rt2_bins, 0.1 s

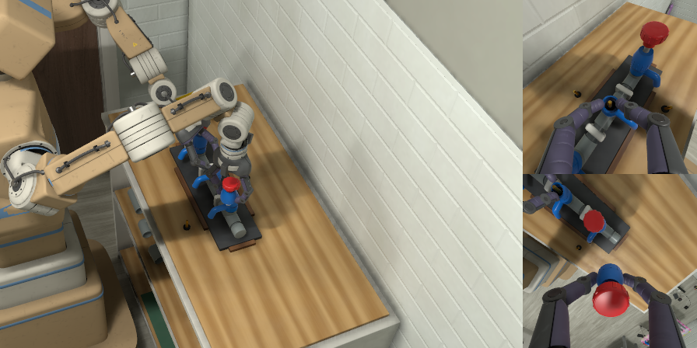R 451 -322 230, 0 0 -100, 60 -80 0, 31, tips 0 -24 145, 0 24 146. L 493 -131 126, 41 -53 -74, -79 -61 0, 16, tips 0 17 146, 0 -16 146. Base. Camera -37 -1295 1512, 34 58 -74, 91 -41 10

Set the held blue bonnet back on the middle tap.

0 128 128 129 128 128 128 222 128 128 128 128 128 128 128 128 129 128 128 128 216 128 127 128 128 128 128 128 128 128
